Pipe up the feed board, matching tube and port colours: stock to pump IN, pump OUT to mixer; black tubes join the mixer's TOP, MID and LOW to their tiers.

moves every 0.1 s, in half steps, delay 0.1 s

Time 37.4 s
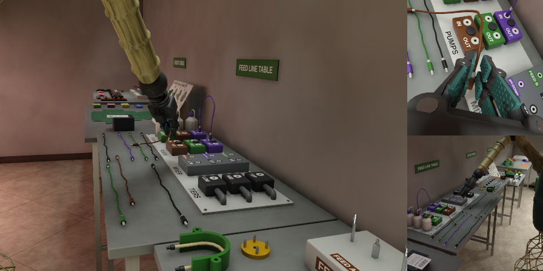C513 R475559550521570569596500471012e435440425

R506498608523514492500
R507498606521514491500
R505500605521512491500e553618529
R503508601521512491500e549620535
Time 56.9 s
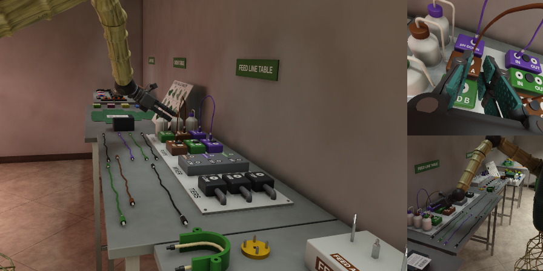C513 R461560623578559521526501403021e415441524

R461484492495534521500
R464488496496532522500
R466494503498532520500
R466498505499534522500
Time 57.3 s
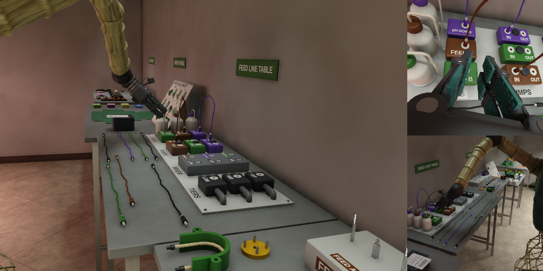C513 R453557622571571501502500400021e413441526

R469502509499532522500
R469502512502532521500
R469506515503532520500
R470510518503532520500
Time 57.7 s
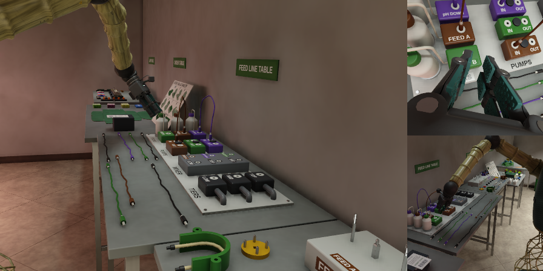C513 R446557624557581486477500403021e415447530

R470512520506532519500
R470512520509532519500
R469514522509530519500
R470516525509530519500
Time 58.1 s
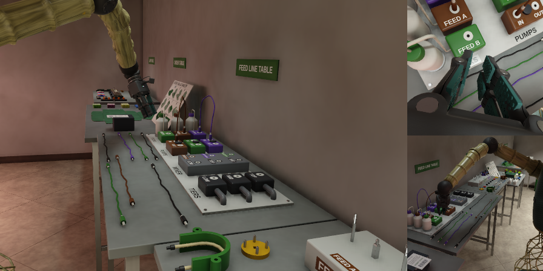C513 R440560629540589479454500411021e416454533

R468516527510532517500
R468518524511532515500
R468516524514532515500
R468516524514532515500
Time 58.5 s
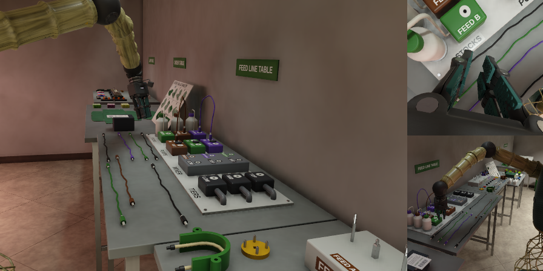C513 R433564635523595479434500425021e418461535

R465516524514532515500
R465518524515530513500
R465520524518530513500
R465522524518532513500
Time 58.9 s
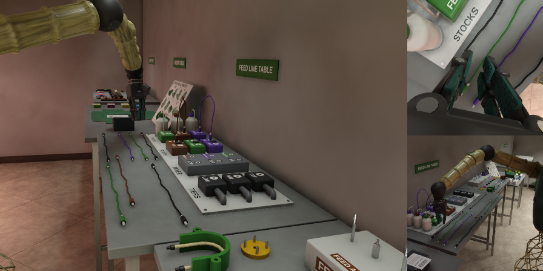C513 R425568640509599487418500443021e420466535

R465530524517532510500
R466538523517530510500
R474544518514522508500
R485546511509512504500e501516506
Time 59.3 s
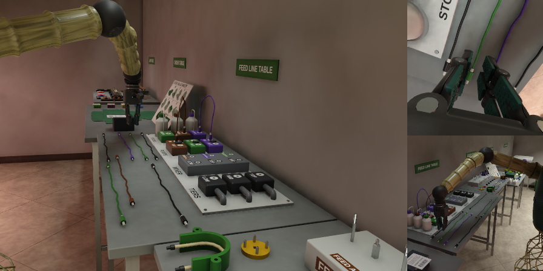C513 R418576645500600498408499462021e422471535

R492538504504506501500e498512506
R497522500
hold
hold
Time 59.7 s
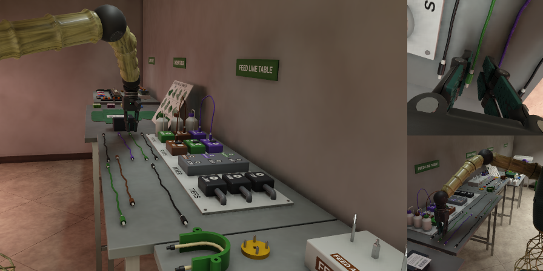C513 R417582646500600500407500464021e422473536

hold
hold
R497508510
R493516520500502500500
R493524517
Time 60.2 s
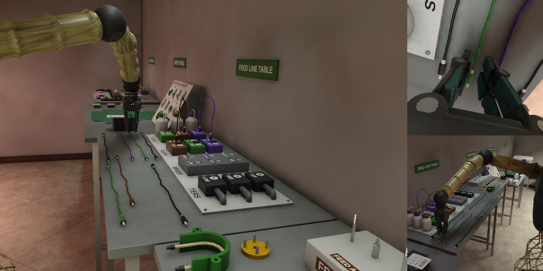C513 R417583647500600500407500464021e421475538

R494526508
R499522502
R500518500
R500514500
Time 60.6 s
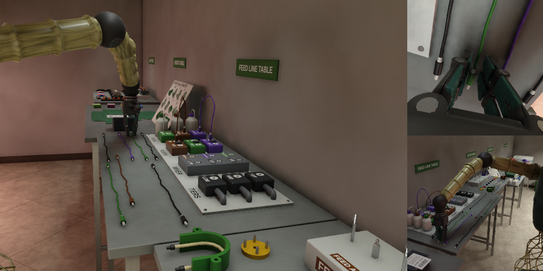C513 R416588649500600500406500465021e420479540

R500508500
hold
R500502500500502500490
hold
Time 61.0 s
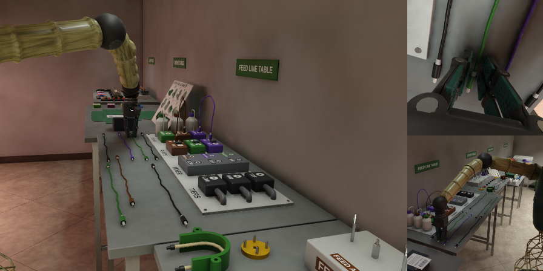C513 R416590649500600500406500465021e420479540

R500502500500500500500
hold
hold
hold
R498488499
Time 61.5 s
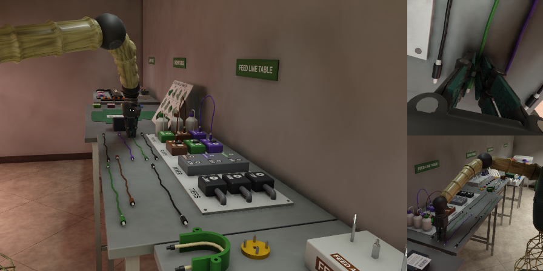C513 R416590649500600500406500466012e420479540

R502472497498496499500
R513454489492488497500
R523446482486478495500
R530454480483472493500
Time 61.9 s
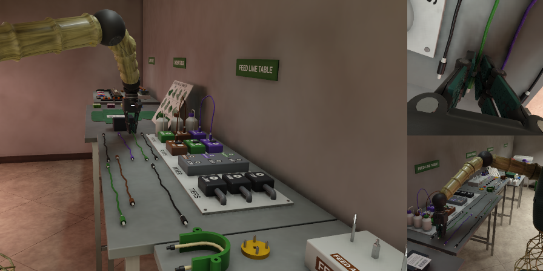C513 R419581647502600495410500457012e420475539

R529468477483470490500
R529474477484468488500
R528474478484468488500
R526474477482470487500e481474509
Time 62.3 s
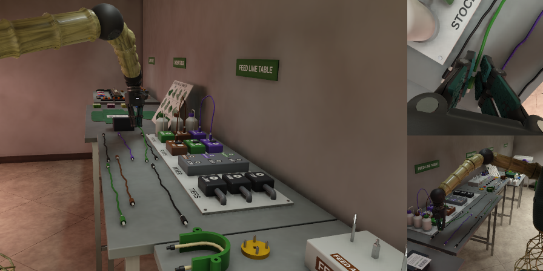C513 R425575642513598484422500437012e418471539

R528476478483470485500e481470506
R526474477486470485500
R526474477487470483500
R528476478487470483500
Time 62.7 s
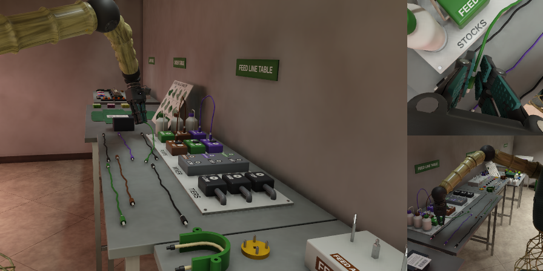C513 R431569637528594478439500421012e415464540

R525478479487468483500
R526478482490468483500
R528478481491470481500
R527480483492470480500
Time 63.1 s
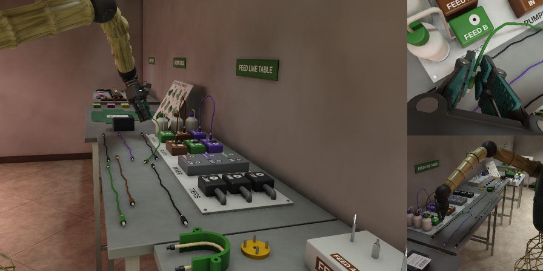C513 R438564632545587480460500408012e413456538

R526482484494470481500
R528484486494470481500
R529484487494470481500
R531486488497470480500
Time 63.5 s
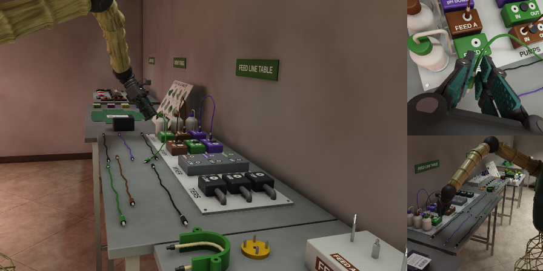C513 R444561629561578489482500402012e411449535

R530490490498470479500e487464488
R533492492500470480500
R534494495500468480500
R538496495502468480500
